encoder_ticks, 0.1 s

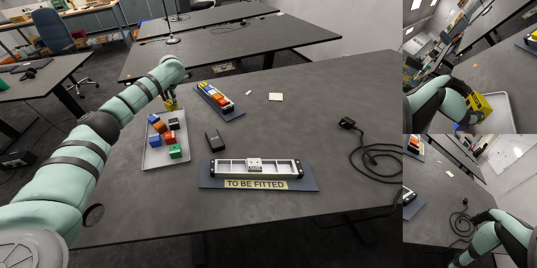R joints 107 94 -84 131 -133 76 -132, 516 -257 179, 0 0 -100, 100 0 0, 81, tips 13 -10 103, 18 89 104, 3 90 105. L joints 77 57 -43 58 72 -111 118, 691 463 90, 0 1 -100, -33 -94 0, 36, tips 13 -15 104, 18 -63 105, 3 -63 105. Torso joints 121. Base. Camera 232 39 501, 57 37 -73, 42 -90 -13
3264,3120,1098,3539,531,2911,551,81,13,-10,103,18,89,104,3,90,105,2923,2696,1556,2713,2863,790,3393,36,13,-15,104,18,-63,105,3,-63,105,121,0,0,2048

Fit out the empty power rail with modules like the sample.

3264,3120,1097,3538,531,2911,551,81,13,-10,103,18,89,104,3,90,105,2901,2739,1578,2837,2901,775,3356,21,16,-43,95,17,-43,100,3,-52,102,121,0,0,2048
